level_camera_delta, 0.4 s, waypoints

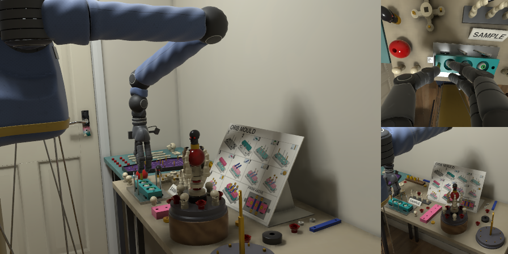R -221 406 1631, -1 100 0, 39 1 -92, 19, tips 0 -21 176, 15 21 178, -15 20 178. Base. Camera 505, -1 15 99, 100 5 0

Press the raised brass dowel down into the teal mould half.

R500511499500500500501t500499501i500500500m500500500 B500500500
